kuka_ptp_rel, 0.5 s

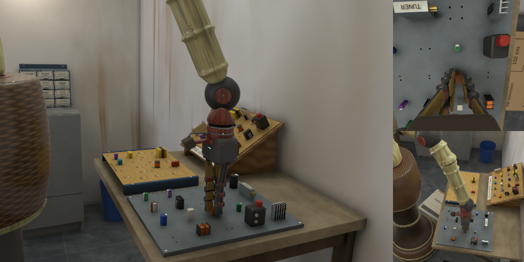R joints 44 43 40 72 0 25 -26, 461 -412 27, 0 0 -100, -31 -95 0, 13. Torso joints 413. Camera -152 -984 412, 67 71 -23, 73 -68 4

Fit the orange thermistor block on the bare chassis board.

PTP_REL {A1 -5.31, A2 -10.25, A3 3.57, A4 10.17, A5 -0.02, A6 -3.74, A7 29.33}
GRIP(6.4)
